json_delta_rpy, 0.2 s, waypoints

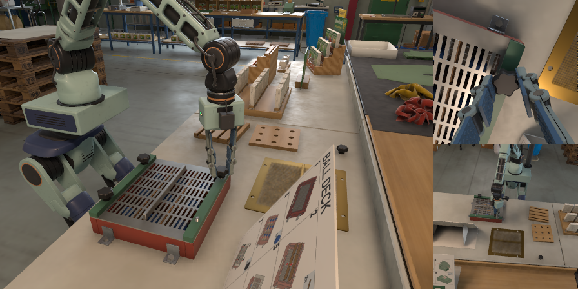R 570 -143 93, 1 1 -100, 82 57 2, 31. Base. Camera 767 -768 500, -28 84 -46, 95 32 0

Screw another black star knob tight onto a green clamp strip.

{"arm": {"position": {"x": -0.2, "y": -0.2, "z": -0.9}, "rotation": {"roll": -0.1, "pitch": 0.7, "yaw": -29.7}, "grip": 0.00}}
